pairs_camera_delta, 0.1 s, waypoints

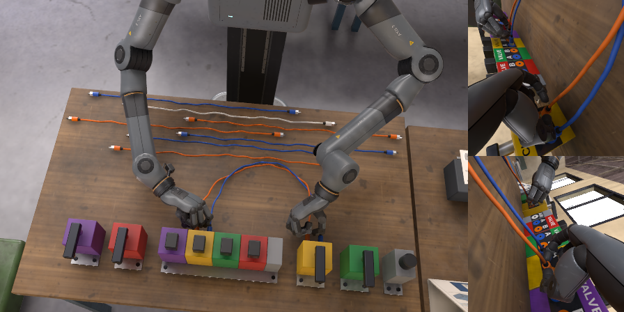R -100 202 1221, 21 92 33, 86 -2 -51, 0, tips 14 34 107, 25 56 109, 6 45 63, -14 43 56. L 204 221 1216, 16 93 33, 99 -13 -10, 10, tips 17 -28 108, 26 -65 109, 6 -44 74, -13 -41 66. Base. Camera 1234, 2 -43 -90

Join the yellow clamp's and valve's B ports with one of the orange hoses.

R: position x=+1 y=+5 z=-6 rotation rx=-0.3 ry=+0.1 rz=+0.2 grip=-1 thumb thumb_x=+11 thumb_y=+31 thumb_z=-20 index index_x=-2 index_y=-28 index_z=-27 middle middle_x=+0 middle_y=+0 middle_z=+0 ring ring_x=+0 ring_y=+1 ring_z=+0 | L: position x=+0 y=+2 z=+1 rotation rx=+0.3 ry=+0.0 rz=+0.0 grip=+1 thumb thumb_x=+0 thumb_y=-1 thumb_z=+0 index index_x=-1 index_y=-1 index_z=+0 middle middle_x=+0 middle_y=+0 middle_z=+1 ring ring_x=+0 ring_y=+0 ring_z=+0 | base forward=+0 left=+0 turn_left=+0.0
